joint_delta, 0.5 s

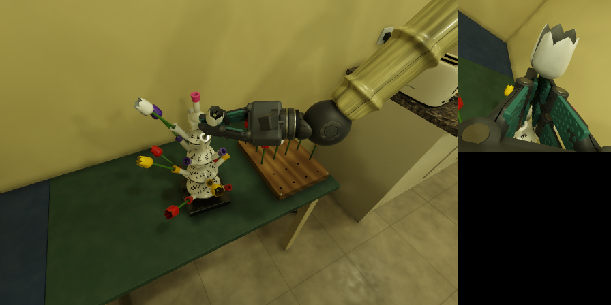R joints 134 16 31 122 -31 46 130, 757 89 403, 68 71 -17, 68 -52 52, 5. Torso joints 732. Base. Camera 438 276 706, 55 -42 -72, -58 -82 3

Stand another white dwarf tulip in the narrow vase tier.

R469507496477468497505495 B500500500
